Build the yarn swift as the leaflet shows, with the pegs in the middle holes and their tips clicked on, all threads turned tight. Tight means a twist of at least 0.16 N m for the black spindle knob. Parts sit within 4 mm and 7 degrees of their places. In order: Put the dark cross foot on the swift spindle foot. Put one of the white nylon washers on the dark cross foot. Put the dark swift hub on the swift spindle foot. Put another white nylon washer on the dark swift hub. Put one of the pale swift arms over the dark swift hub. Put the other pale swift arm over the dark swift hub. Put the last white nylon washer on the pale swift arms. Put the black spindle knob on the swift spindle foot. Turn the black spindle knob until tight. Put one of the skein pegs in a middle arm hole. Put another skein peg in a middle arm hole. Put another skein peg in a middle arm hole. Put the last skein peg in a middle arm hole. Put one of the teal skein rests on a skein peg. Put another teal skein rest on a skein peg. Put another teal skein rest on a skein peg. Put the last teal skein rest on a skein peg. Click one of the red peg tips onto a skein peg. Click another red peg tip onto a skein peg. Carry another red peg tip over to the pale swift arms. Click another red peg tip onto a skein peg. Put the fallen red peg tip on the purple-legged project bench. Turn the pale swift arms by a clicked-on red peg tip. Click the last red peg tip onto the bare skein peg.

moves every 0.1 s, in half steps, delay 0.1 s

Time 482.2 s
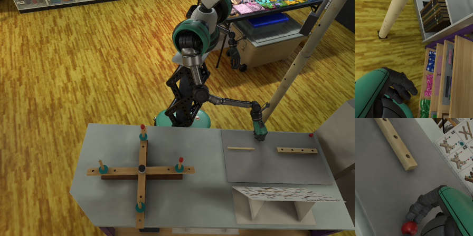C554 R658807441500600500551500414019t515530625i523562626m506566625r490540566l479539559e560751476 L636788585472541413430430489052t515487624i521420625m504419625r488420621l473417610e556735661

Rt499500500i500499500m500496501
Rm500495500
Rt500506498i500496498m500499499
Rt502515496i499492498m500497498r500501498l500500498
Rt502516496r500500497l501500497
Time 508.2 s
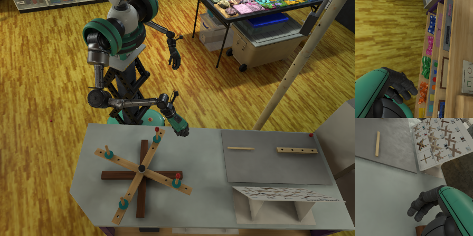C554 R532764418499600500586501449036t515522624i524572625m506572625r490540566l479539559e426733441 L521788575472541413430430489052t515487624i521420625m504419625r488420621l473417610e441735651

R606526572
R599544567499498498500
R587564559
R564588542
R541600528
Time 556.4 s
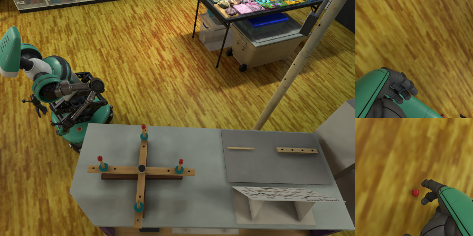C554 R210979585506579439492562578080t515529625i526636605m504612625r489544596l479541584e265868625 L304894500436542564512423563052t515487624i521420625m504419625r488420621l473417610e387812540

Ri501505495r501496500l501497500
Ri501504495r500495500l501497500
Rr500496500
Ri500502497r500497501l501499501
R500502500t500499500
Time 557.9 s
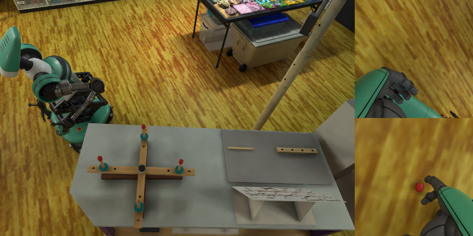C554 R216997585505572431495569572084t515528625i527643597m504612625r490538602l481537588e253871620 L304894500436542564512423563052t515487624i521420625m504419625r488420621l473417610e387812540

R503512500r500501502l500500501
Rl500500501
Rr500501502l500500501
Rr500501502l500500501
Rl500501501
R500502500498502501500r500501502l500501501
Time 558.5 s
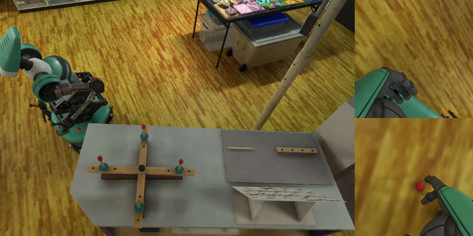C554 R216998585505572431495569572084t515528625i527643597m504612625r490539605l481537590e252872619 L304894500436542564512423563052t515487624i521420625m504419625r488420621l473417610e387812540

R497508500497506503500l500501501
R497510500497508503500l500500501
R494510500497508503500r500501501l500500501
R494510500497508503500l500500501
R496512498497508503500r500500501l500500501
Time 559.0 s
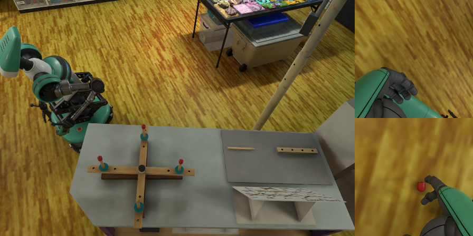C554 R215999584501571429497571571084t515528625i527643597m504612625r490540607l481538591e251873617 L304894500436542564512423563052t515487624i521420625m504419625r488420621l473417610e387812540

R500512500498506501500r500500501l500500501
R499512498498504501500r500500501l500500501
R497512500r500501501l500501501
R499512498500502500500r500501501
R500510500r500501501
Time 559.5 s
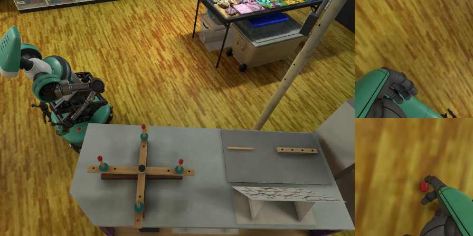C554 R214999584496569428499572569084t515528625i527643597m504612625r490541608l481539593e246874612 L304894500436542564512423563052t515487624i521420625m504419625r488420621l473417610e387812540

R500512500r500500501
R500512503r500500501
R498512501r500500501
R498510501
R498508501
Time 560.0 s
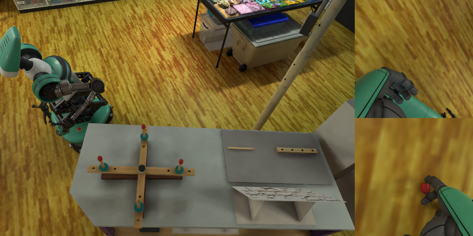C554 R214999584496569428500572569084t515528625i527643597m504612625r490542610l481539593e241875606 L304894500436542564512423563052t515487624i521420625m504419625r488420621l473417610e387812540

R500506500
hold
hold
R501500502
hold
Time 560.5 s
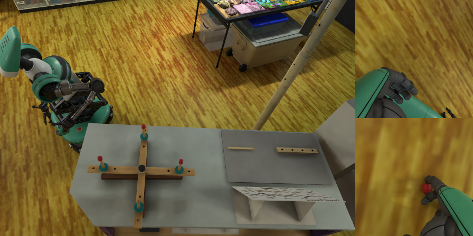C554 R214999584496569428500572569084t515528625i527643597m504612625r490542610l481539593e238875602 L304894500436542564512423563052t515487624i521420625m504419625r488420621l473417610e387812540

hold
Rm500506498
hold
Rm500506498
Rm500506498
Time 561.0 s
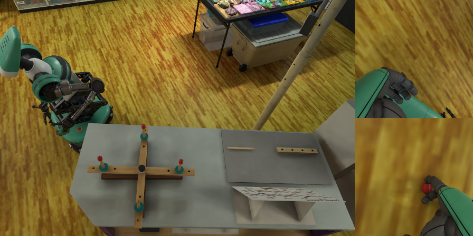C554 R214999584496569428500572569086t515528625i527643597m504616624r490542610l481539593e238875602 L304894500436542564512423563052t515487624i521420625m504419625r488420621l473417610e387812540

Rm500506498
Rm501506498
hold
Ri500499502m503505498
hold
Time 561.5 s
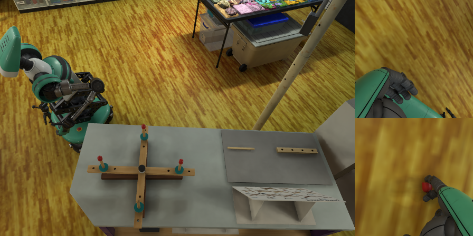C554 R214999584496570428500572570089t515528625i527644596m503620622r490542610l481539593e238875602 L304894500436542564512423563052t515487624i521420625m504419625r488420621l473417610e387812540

Ri500498502m504505498
Ri500501499
Ri499501498m503505498
hold
Ri497502498m502504498
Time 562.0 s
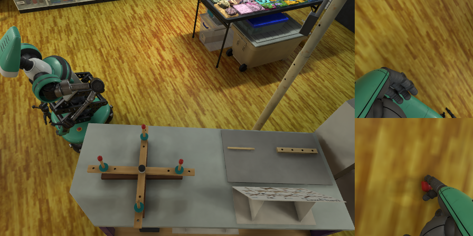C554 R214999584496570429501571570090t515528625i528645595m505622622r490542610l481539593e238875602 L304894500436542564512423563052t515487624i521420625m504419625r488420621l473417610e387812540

Ri496502498m501504498
hold
Ri497502498
R498498501498500501500i500501498m501503499
Ri502501498m501502499
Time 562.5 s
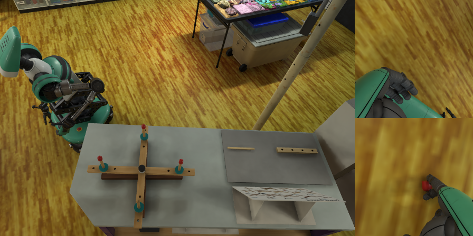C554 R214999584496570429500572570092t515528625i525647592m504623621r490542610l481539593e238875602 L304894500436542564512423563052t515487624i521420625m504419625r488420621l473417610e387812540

Ri504501498
Ri504501498
Ri504501498
Ri502501498
Ri499502498m500494502
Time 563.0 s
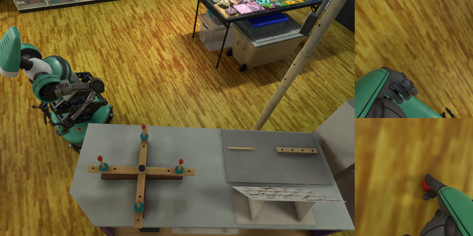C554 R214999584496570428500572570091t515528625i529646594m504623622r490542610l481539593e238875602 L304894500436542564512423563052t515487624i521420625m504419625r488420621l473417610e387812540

Ri496502498m500494502
hold
hold
Ri500500499
hold
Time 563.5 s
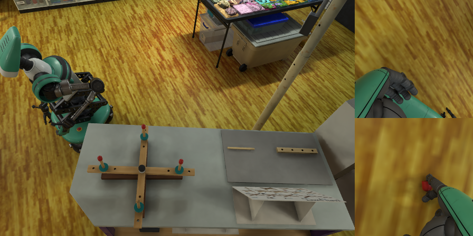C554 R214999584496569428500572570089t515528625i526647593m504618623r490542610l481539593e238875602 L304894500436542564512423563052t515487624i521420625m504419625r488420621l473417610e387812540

hold
Ri501502498
Ri501502498
hold
hold
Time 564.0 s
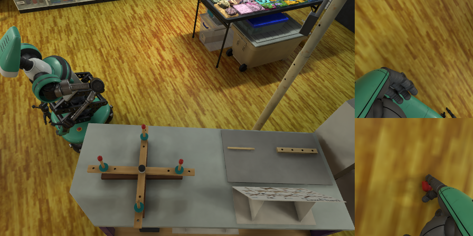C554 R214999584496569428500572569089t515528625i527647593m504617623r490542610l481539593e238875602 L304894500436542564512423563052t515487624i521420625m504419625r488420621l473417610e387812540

R500502500i500501498
hold
R500502497498500501500i500502498
Ri500502498e495500494
hold
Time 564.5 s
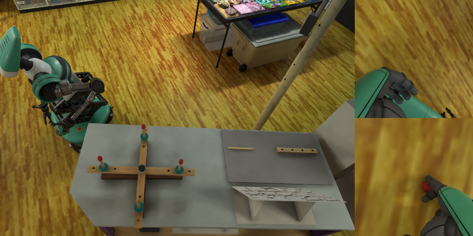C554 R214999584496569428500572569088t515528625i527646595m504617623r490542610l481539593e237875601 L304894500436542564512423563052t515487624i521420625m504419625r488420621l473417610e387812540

hold
hold
Ri500501498
hold
hold
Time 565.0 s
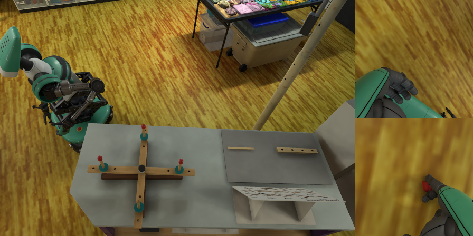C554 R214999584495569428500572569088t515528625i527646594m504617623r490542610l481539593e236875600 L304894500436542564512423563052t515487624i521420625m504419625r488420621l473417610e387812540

Ri500502498m500499500
Rm500498501
Rm500497501
Ri499496504
Ri498497504
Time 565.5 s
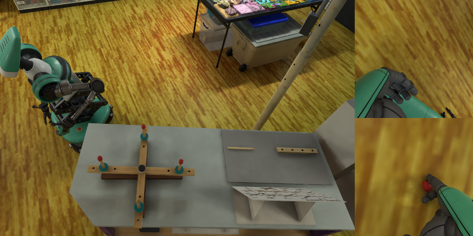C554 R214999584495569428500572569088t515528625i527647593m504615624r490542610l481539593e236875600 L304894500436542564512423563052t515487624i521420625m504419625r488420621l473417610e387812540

hold
Ri499499502
Ri500498503
Ri500496504
Ri500496504
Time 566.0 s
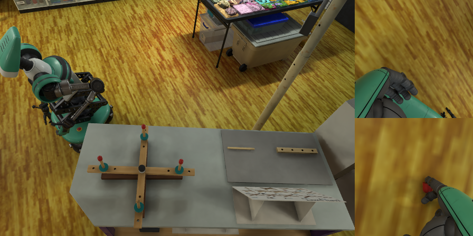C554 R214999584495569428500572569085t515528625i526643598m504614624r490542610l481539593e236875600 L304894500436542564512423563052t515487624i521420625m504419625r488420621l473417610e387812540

Ri499496504
Ri498499502
hold
hold
hold
